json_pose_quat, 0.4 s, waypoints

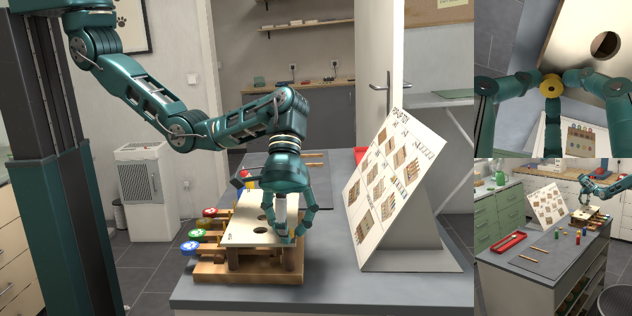R 558 -272 109, -1 1 -100, 14 99 1, 27, tips 0 -23 152, 18 10 152, -18 11 152. Base. Camera 612 -960 466, -19 94 -28, 98 17 -10
{"arm": {"position": [0.558, -0.272, 0.109], "rotation": [0.004, -0.070, -0.998, -0.004], "gripper": 0.027, "thumb": [0.000, -0.023, 0.152], "index": [0.018, 0.010, 0.152], "middle": [-0.018, 0.011, 0.152]}, "base": [0.000, 0.000, 0.000]}

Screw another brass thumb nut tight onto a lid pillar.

{"arm": {"position": [0.557, -0.273, 0.110], "rotation": [0.000, 0.380, -0.925, -0.003], "thumb": [0.000, -0.024, 0.152], "index": [0.015, 0.009, 0.153], "middle": [-0.021, 0.012, 0.153]}}
